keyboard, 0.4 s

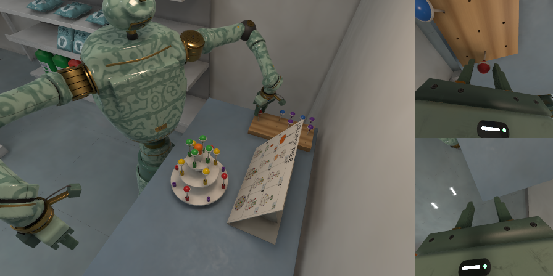R -348 588 191, 1 100 1, 86 -1 -51, 45. L 283 800 905, -9 99 10, -80 -1 -60, 42. Base. Camera 892, 1 74 67, 100 -1 0

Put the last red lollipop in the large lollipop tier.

L> r1 x19
